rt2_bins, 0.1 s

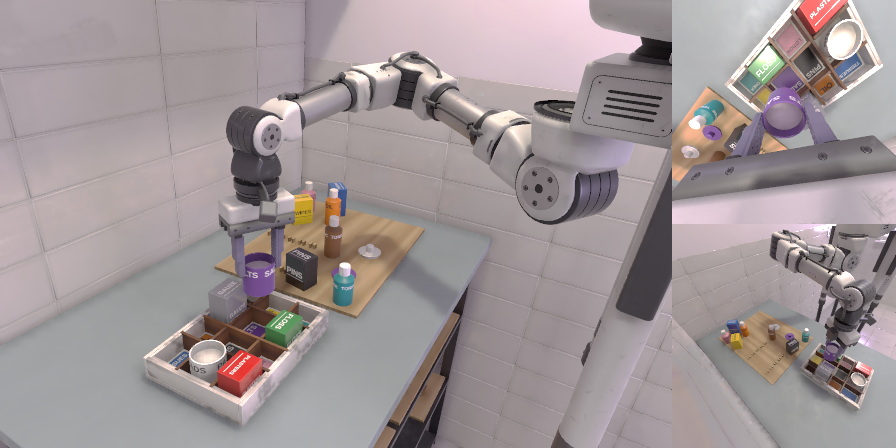R 624 238 156, 0 0 -100, 35 94 0, 54. Base. Camera 140 711 562, 52 -74 -44, -80 -60 6

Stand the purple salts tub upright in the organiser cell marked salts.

0 128 129 118 128 128 128 153 128 128 128
